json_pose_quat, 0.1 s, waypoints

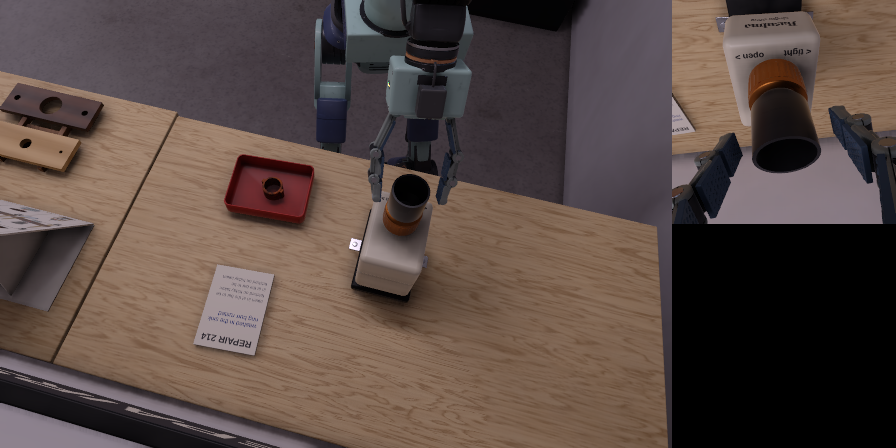R 533 -41 240, 51 -4 -86, 7 100 -1, 84. Base. Camera 854 -179 820, -42 4 -91, 4 100 3
{"arm": {"position": [0.533, -0.041, 0.240], "rotation": [0.263, 0.034, 0.964, -0.012], "gripper": 0.084}, "base": [0.000, 0.000, 0.000]}

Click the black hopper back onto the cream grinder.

{"arm": {"position": [0.520, -0.039, 0.261], "rotation": [0.262, 0.032, 0.964, -0.012]}}
